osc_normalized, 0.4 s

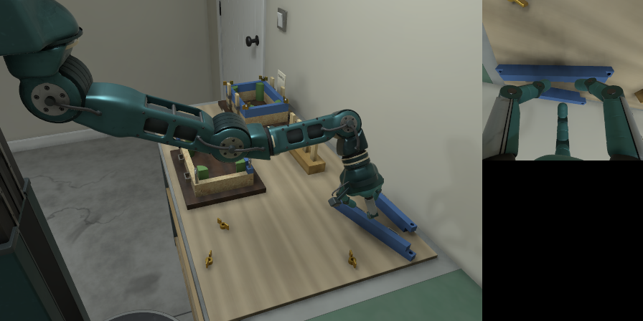R 723 -139 92, 38 10 -92, 18 97 18, 46, tips 0 -31 153, 27 16 153, -27 16 153. Base. Camera 202 -697 709, 26 79 -56, 95 -32 -2

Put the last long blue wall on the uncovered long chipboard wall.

[0.000, 0.002, -0.139, 0.000, 0.000, 0.000, 0.37, 0.000, 0.000, 0.000, 0.000, 0.000, 0.000, 0.000, 0.000, 0.000, 0.000, 0.000, 0.000]
